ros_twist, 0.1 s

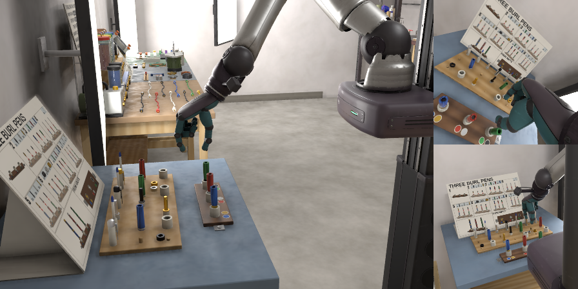R 536 10 145, 2 2 -100, 100 7 2, 25, tips 15 18 124, 15 73 125, 6 43 74, -10 40 66, -21 39 59. Base. Camera 542 1093 514, -6 -95 -32, -100 7 -1

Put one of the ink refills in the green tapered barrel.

twist: {linear: {x: 0.193, y: -0.114, z: 0.017}, angular: {x: -0.04, y: -0.02, z: 0.00}}
gripper: {position: 0.015}
thumb: {thumb_x: 0.000, thumb_y: 0.027, thumb_z: 0.000}
index: {index_x: 0.001, index_y: 0.022, index_z: 0.001}
middle: {middle_x: 0.000, middle_y: 0.000, middle_z: 0.000}
ring: {ring_x: 0.000, ring_y: 0.000, ring_z: 0.000}
little: {little_x: 0.000, little_y: 0.000, little_z: 0.000}
cmd_vel: {linear: {x: 0.000, y: 0.000}, angular: {z: 0.00}}
